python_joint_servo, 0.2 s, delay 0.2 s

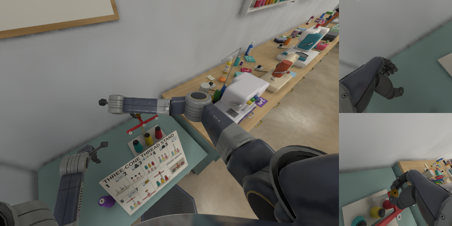R joints -14 75 -84 61 37 -92 96, 543 109 296, 1 1 -100, 93 -37 0, 18, tips 15 28 124, 24 58 126, 7 63 125, -10 42 56, -22 41 51. L joints -46 -24 55 117 0 -70 35, 369 351 187, 0 0 -100, -82 -57 0, 50, tips 15 -15 124, 21 -79 126, 4 -79 125, -12 -80 122, -27 -82 109. Torso joints 717. Base. Camera 108 -11 822, 61 -10 -78, -16 -99 0
right.servo_j([-0.244, 1.316, -1.469, 1.062, 0.652, -1.598, 1.681])
right.gripper.move(0.018)
right.move_thumb(0.015, 0.028, 0.124)
right.move_index(0.024, 0.058, 0.126)
right.move_middle(0.007, 0.063, 0.125)
right.move_ring(-0.010, 0.042, 0.056)
right.move_little(-0.022, 0.041, 0.051)
left.servo_j([-0.804, -0.426, 0.954, 2.038, -0.002, -1.226, 0.604])
left.gripper.move(0.050)
left.move_thumb(0.015, -0.015, 0.124)
left.move_index(0.021, -0.079, 0.126)
left.move_middle(0.004, -0.079, 0.125)
left.move_ring(-0.012, -0.080, 0.122)
left.move_little(-0.027, -0.082, 0.109)
torso.move(0.717)
base.move(0.000, 0.000, 0.000)

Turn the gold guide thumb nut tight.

right.servo_j([-0.390, 1.326, -1.400, 0.838, 0.665, -1.746, 1.881])
right.gripper.move(0.004)
right.move_thumb(0.016, 0.041, 0.121)
right.move_index(0.023, 0.053, 0.124)
right.move_middle(0.006, 0.055, 0.122)
right.move_little(-0.021, 0.041, 0.052)
left.servo_j([-0.804, -0.426, 0.950, 2.039, -0.005, -1.227, 0.607])
left.move_thumb(0.015, -0.014, 0.124)
